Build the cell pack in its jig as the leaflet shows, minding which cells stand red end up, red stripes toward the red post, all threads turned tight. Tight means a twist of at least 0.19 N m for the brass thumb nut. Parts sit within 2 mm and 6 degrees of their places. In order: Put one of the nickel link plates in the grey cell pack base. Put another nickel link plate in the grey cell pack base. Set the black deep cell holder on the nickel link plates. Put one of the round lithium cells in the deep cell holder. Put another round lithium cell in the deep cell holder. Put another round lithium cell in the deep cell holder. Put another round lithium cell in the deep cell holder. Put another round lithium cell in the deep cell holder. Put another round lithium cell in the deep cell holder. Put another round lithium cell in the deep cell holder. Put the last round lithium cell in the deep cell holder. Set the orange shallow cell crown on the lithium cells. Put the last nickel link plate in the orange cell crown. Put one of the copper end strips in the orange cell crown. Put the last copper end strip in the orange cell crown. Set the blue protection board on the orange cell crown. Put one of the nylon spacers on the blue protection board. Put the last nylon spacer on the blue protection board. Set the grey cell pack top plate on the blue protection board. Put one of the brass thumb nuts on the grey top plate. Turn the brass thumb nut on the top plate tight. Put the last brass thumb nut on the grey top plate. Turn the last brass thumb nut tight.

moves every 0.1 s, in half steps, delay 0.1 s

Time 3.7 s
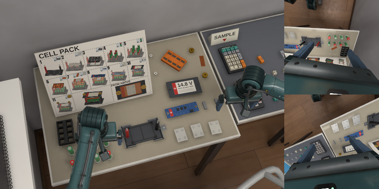C565 R586785371499600500400499492110e654743339 L471774334500600501400500492110e461733260

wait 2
L495502496500498500500
L488504493501496498500
L480506489503494497500
L473510486503494497500e492516481
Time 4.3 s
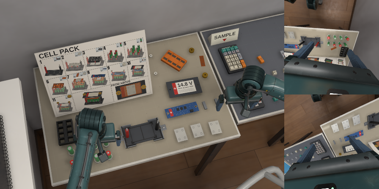C565 R586785371499600500400499492110e654743339 L468775333501600502401502489110e460736259

L470516480501492496500e490520477
L468520479501490496500e486530476
L466528478502490494500e483540476
L468534479501490493500e483546476
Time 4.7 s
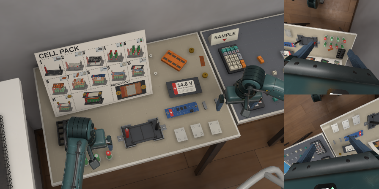C565 R586785371499600500400499492110e654743339 L462779328505600503402506483110e457742253

L472540480502492491500e482552480
L479546485500494490500e483556486
L486550491500498490500e484560497
L493554499500500490500e486564501
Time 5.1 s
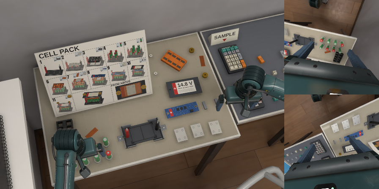C565 R586785371499600500400499492110e654743339 L457789325513599505403513479110e454755250

L504554508499502492500e487564516
L515552517498506493500e490560522
L524550525498510493500e492556535
L530544532499512494500e496554540
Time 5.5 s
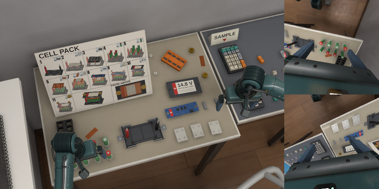C565 R586785371499600500400499492110e654743339 L459800329519598503403519483110e451768255

Re500500500 L535536539500514497500e499548548
L542528544499516502500e500538554
L546518548499520504500e504524562
L549512548499520507500e508520560
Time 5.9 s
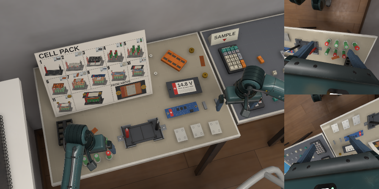C565 R586785371499600500400499492110e654743339 L468807338519598500402519494110e452776267

L544504544502518510500e509510556
L541500541502518510500e510500552
L537492540501516511500e511494550
L532490534503514513500e512492546
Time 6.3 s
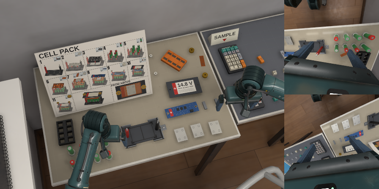C565 R586785371499600500400499492110e654743339 L477807347511599499401511507110e454777279

L529488528503514513500e511492537
L524488525502512510500e509486530
L519490521501508508500
L511492514502506507500
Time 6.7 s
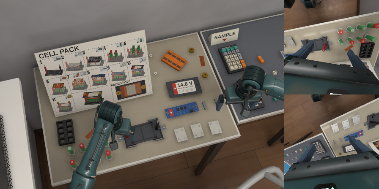C565 R586785371499600500400499492110e654743339 L482804352503600500401503516110e456775286

L508494509502504504500
hold
hold
hold
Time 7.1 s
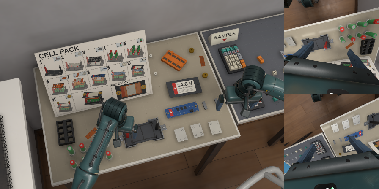C565 R586785371499600500400499492110e654743339 L483804354501600500402501518110e457774288

L500502500
R500502500 Le498492496
hold
Re503490503 Le498484496
Re505486504 Le499482494
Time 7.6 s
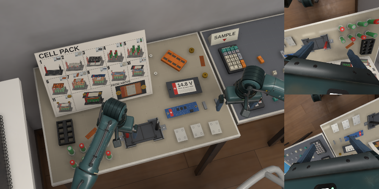C565 R586785371499600500400499492110e654742340 L483804354501600500402501518110e457773287

Re505484504 Le498478493
Re505484504 Le498478493
Re506482505 L500502500e498474493
Re506478505 Le498470493
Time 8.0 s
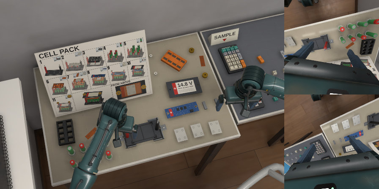C565 R586785371499600500400499492110e655738341 L483804354501600500402501518110e456767286

Re505478507 Le498470493
R500502500e503478505 Le498468493
Re503478505 Le499468494
Re503478505 Le499468494
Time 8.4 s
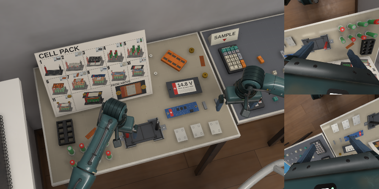C565 R586785371499600500400499492110e656733342 L483804354501600500402501518110e456761284

Re503476505 Le499466494
Re502476504 L498500499e499466494
Re502478504 Le500468497
Re502480504 Le500472497
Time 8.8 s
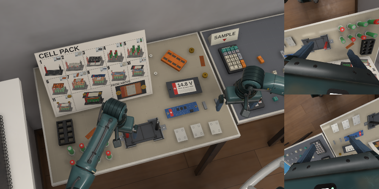C565 R586785371499600500400499492110e656728343 L483804354501600500402501518110e456754283

R500498500e500480503 Le501474498
Re500484503 Le500476500
Re500486503 Le500480500
Re500488503 L500498500e500484500
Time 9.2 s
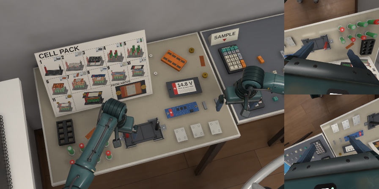C565 R586785371499600500400499492110e656724343 L483804354501600500402501518110e456748283

Le500488497
L500498500
R500498500 L500498500
hold
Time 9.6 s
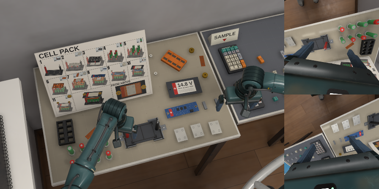C565 R586785371499600500400499492110e656723344 L483804354501600500402501518110e456747283

hold
hold
hold
B503501504
B513503516
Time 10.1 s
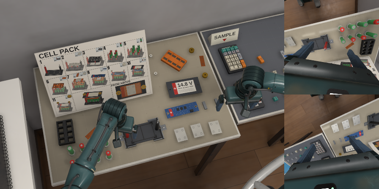C565 R585785371499600500400499491110e656723344 L483804353501600501401501517110e456747283

B527507532
L497504503499500502500 B541512548
B551515560
B556517567
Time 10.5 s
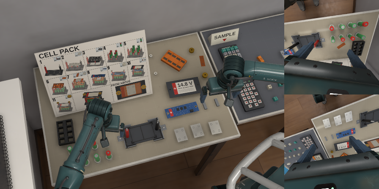C565 R564785385499600500402499478110e637723368 L464804354500600500400500504110e446747281

B556517568
B554516565
B547514556
B537511545
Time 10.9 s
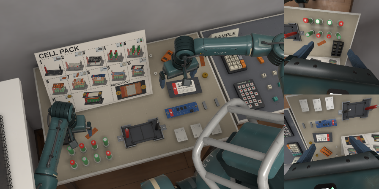C565 R528785400500600500408499460110e604723397 L437804351500600500401501485110e434747275

B523507528
B509502512
hold
hold
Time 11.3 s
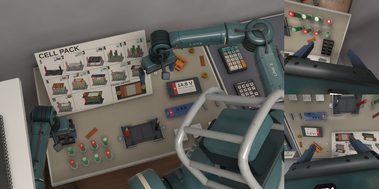C565 R518785403500600500411499455110e594723404 L430804349501600500402501480110e430747273

hold
hold
hold
hold
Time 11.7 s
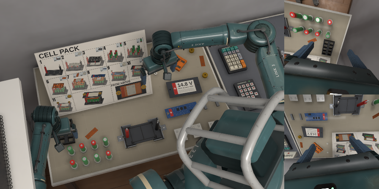C565 R519785403499600500411499455110e594723404 L430804349500600500402500480110e431747273

R503508493500492500460 L501508506500500500468
R510518485500484500500 L497520513
R517530475500476500500 L495538525
R521538468500468500500 L494552536
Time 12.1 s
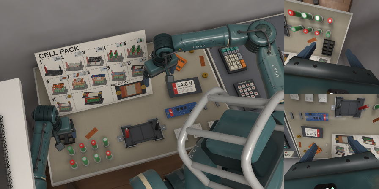C565 R521788400499600500416499446091e596725404 L429808352500600500402501480088e431749276

R522544464500464500500 L493568546
R523544462500464500500 L492576551
R525542463500464500500 L492572548
R523542462500462500500 L494560542
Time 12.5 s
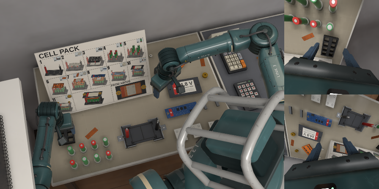C565 R526798392499600500434499425070e599729405 L428823362501600500402501480078e433756288

R522542464500464500500 L496542527500502503500
R522544464498464499500 L496526517
R523542462498464499500 L498510509
R523542462500464500500 L500502503
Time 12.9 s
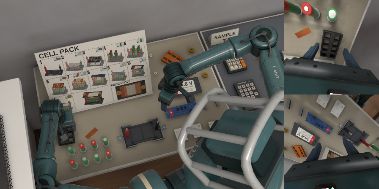C565 R531807384500600499456499410070e601734406 L427830366500600500402500480078e435759293

R525542463500464500500
R525544463500462500500
R522542464500464500500
R522542464500464500500
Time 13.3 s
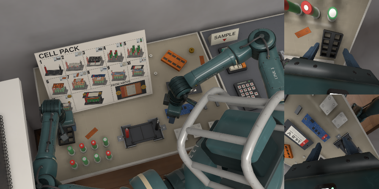C565 R536816376500600500483500402070e601738406 L427830366500600500402500480078e435759293

R523542462500464500500e497514500
R525542463500464500500e491512498
R522542464500464500500e490520497
R521542465500464500500
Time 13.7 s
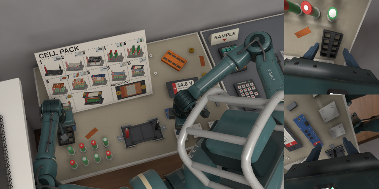C565 R541826368499600500510500401070e600742406 L427830366500600500402500480078e435759293

R517532473500472500500
R512522479500480500500
R506512489500490500500
R503504497
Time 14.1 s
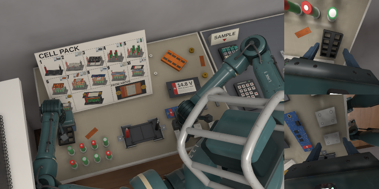C565 R544831363499600500526500403070e598745405 L427830366500600500402500480078e435759293

hold
hold
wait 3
R500506500
R502514501
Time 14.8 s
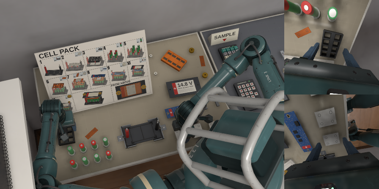C565 R544831363499600500526500403070e598745405 L427830366500600500402500480078e435759293

R503522500
R502526501
R500522500
R500514500
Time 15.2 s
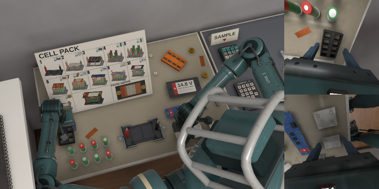C565 R544836363500600500526500403070e598749405 L427830366500600500402500480078e435759293

hold
hold
R500500500500500500478
hold
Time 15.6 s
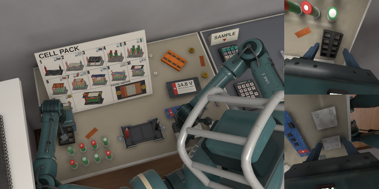C565 R544837363499600500526500403066e598749405 L427830366500600500402500480078e435759293

hold
hold
hold
hold
R500488500
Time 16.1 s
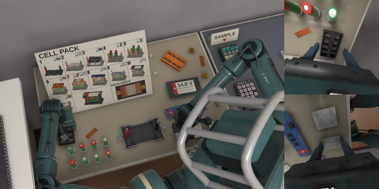C565 R544837363499600500526500403055e598749405 L427830366500600500402500480078e435759293

R497474500500500500490
R492450501
R484430500
R468418505
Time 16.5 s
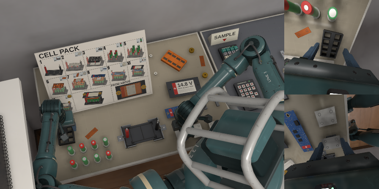C565 R542827364499600500525500403055e598743405 L427830366500600500402500480078e435759293

R451416506
R434424508
R422432511
R412444511
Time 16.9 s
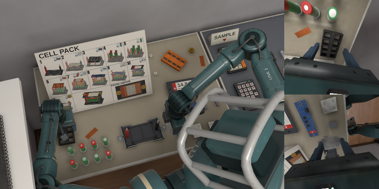C565 R529811365500600500526500403055e590734404 L427830366500600500402500480078e435759293

R409462511
R419506511
R434550508
R462584505
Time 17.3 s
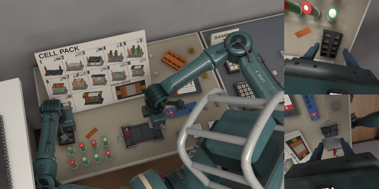C565 R512811367500600499526499403055e577736399 L427830366500600500402500480078e435759293

R485598503
R499598502
R503586500
R503560500
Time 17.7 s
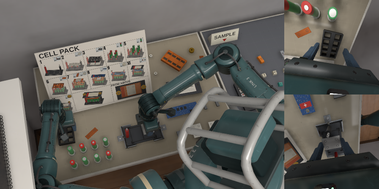C565 R510830367500600499526500403055e574748397 L427830366500600500402500480078e435759293

R500534500
R500516500
hold
hold
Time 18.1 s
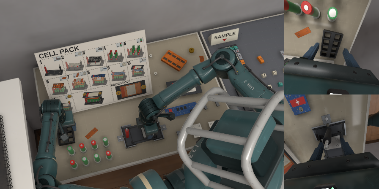C565 R510835367499600500526500403055e573751396 L427830366500600500402500480078e435759293

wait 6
R503504500
R504506498
R504508498
R501506498
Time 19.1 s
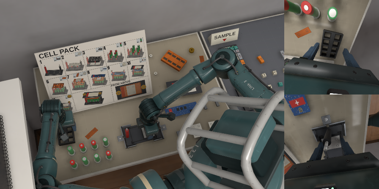C565 R510836367499600500526500403055e574751396 L427830366500600500402500480078e435759293

hold
hold
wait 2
R500500503
hold
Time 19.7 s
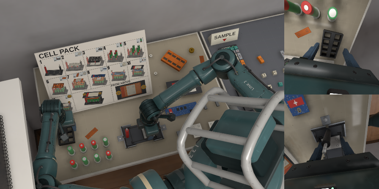C565 R510837367499600500526500403055e573751396 L427830366500600500402500480078e435759293

R500500500
hold
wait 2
R500500500500500500510
R500500500500500500508
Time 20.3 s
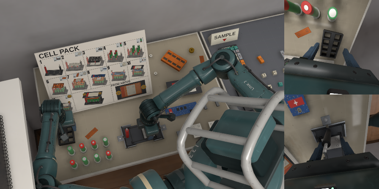C565 R510837367499600500526500403057e573751396 L427830366500600500402500480078e435759293

hold
hold
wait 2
R500488500
R507478501
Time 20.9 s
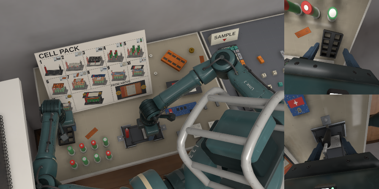C565 R510836367500600500526500403063e574751396 L427830366500600500402500480078e435759293

R532474502
R560478500500500500507
R587486501
R600496501e574478529
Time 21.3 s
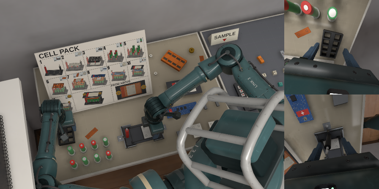C565 R519831367499600500526500403070e583746401 L427830366500600500402500480078e435759293

R607500502500502500500
R608500500
R605500500
R602498501498500499500
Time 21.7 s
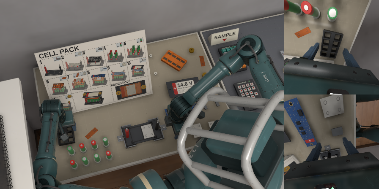C565 R542831368499600500525500403070e602743406 L427830366500600500402500480078e435759293

R595500500
R584500501
R561500501
R536500501
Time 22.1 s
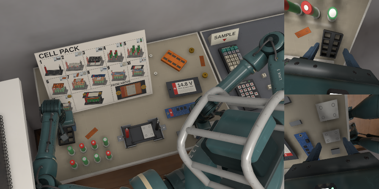C565 R562831368499600500525500403070e619741406 L427830366500600500402500480078e435759293

R516500500
hold
R500500500
hold
hold
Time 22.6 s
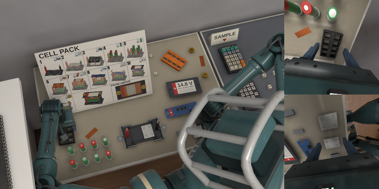C565 R565831368499600500525500403070e621741406 L427830366500600500402500480078e435759293

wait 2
R500508500
R500516503
R500522503
R500526503
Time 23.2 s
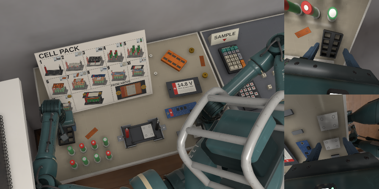C565 R565834369499600500525500403070e620743406 L427830366500600500402500480078e435759293

R499522502
R500516500
hold
hold
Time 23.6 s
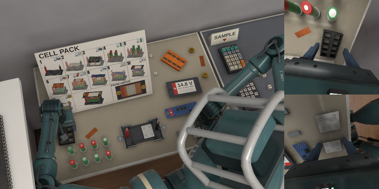C565 R565837369499600500525500403070e619745405 L427830366500600500402500480078e435759293

hold
R500500500500502500478
hold
hold
hold
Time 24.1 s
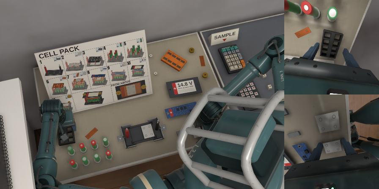C565 R565837369499600500524500403056e619745405 L427830366500600500402500480078e435759293

hold
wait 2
R500500500498500499490
hold
hold
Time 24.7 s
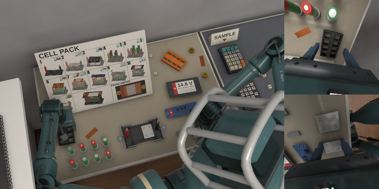C565 R565837369500600499524499403055e619745405 L427830366500600500402500480078e435759293

hold
hold
R498488499
R492474494
R469470475
